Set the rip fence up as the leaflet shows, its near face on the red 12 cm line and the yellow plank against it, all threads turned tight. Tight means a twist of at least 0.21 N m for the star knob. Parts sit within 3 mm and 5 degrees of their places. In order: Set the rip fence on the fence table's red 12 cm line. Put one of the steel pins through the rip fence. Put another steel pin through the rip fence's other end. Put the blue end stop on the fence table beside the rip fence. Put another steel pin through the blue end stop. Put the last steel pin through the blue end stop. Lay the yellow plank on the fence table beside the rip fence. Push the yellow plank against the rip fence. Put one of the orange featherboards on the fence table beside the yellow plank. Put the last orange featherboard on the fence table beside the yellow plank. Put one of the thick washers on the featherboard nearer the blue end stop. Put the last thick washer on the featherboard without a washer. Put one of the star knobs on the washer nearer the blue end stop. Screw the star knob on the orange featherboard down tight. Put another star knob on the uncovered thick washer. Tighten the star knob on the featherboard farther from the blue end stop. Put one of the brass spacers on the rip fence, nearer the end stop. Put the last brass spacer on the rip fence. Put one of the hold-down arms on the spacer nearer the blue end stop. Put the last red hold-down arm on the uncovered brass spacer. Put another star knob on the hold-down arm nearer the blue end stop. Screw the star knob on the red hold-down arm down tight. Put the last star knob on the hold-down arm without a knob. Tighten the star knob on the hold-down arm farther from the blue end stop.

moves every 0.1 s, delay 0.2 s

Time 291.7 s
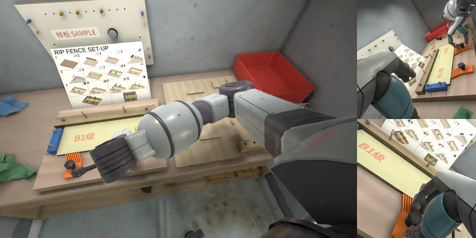C554 R452641312500600499478501598037t522529654i534586655m509587655e552602349 L322603297526594523429534438119t521514652i530370654m506370654e340549177 E473554

hold
hold
R500500501500478501500e523479512
R500500501500457501500
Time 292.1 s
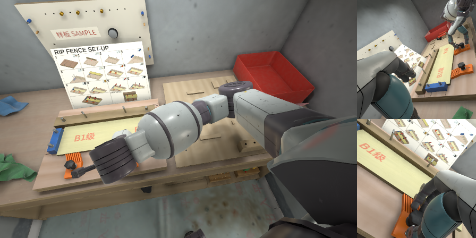C554 R452641312500600499478501598037t522529654i533586655m509587655e552602349 L322603297526594523430534438119t521514652i530370654m506370654e340549176 E473554

R502499502500448501500e559451519
R502499501499447501500
R501498502499448501500e550451511
R500500501498449501500
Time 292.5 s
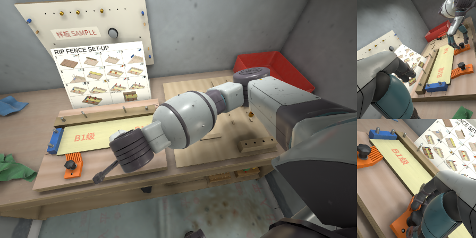C554 R451642312501600500434500575037t522529654i533586655m509587655e566589355 L322603297526594523430534438119t521514652i530370654m506370654e340549176 E473554

R500499502498454501500e523454510
R500499502497461501500
R500499502498465501500
R499498502498467501500e489460510
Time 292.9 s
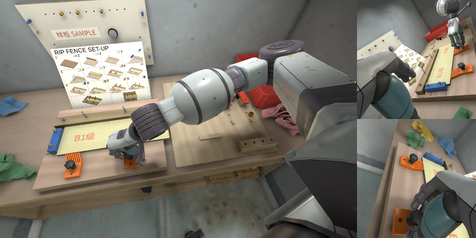C554 R452642312501600501401501511037t522529654i533586655m509587655e580570360 L322603297526594523430534438119t521514652i530370654m506370654e340549177 E473554

R499499501498469500500
R499499501499471500500e477462509
R499500501499472500500
R499499502499472500500t500503500i500497500m500497500
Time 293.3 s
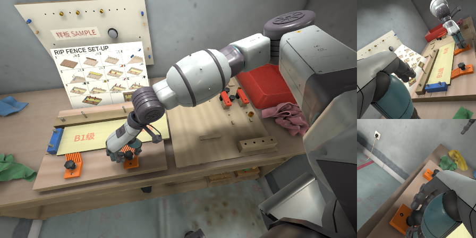C554 R452642312500600500407500462037t522529654i533586655m509587655e576554364 L322603297526594523429534438119t521514652i530370654m506370654e340549177 E473554

R500501501499469499500t500506500i500495500m500495500e486523500
R499499501499465500500i500495500m500495500e487542497
R500500500499462500500t499505500i500495500m500495500e480545496
R499499500500455499500t499502500i500495500m500495500
